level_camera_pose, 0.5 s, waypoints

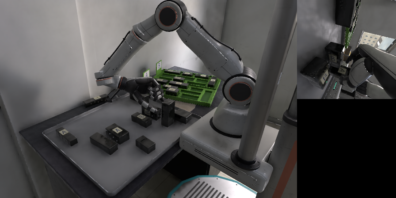R 52 489 858, 69 44 -58, 64 0 77, 41, tips 21 24 177, 21 109 178, 9 62 105, -14 57 94, -30 55 84. Camera 573, 0 46 89, 100 0 0
R513622465569544442564500577041t500500500i500500500m500500500r500500500l500500500

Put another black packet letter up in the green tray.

R518625461569544443564500577045t500497500i500502500
